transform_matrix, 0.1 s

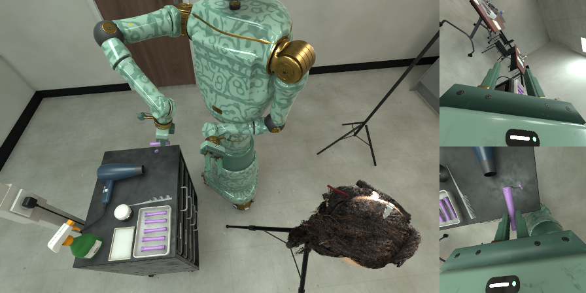R 400 -101 1019, 19 -18 -97, -71 -71 0, 14. L 351 155 985, 71 70 -3, 52 -50 69, 51. Camera 623 451 1744, -41 -39 -83, -64 76 -4
right matrix: 0.684 -0.705 0.187 0.400 -0.681 -0.709 -0.182 -0.101 0.261 -0.004 -0.965 1.019; gripper: 0.014
left matrix: -0.468 0.525 0.711 0.351 0.505 -0.501 0.702 0.155 0.725 0.688 -0.031 0.985; gripper: 0.051

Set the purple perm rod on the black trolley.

right matrix: 0.684 -0.705 0.187 0.400 -0.681 -0.709 -0.182 -0.101 0.261 -0.003 -0.965 1.015; gripper: 0.008
left matrix: -0.469 0.523 0.712 0.351 0.505 -0.502 0.702 0.156 0.725 0.689 -0.028 0.981
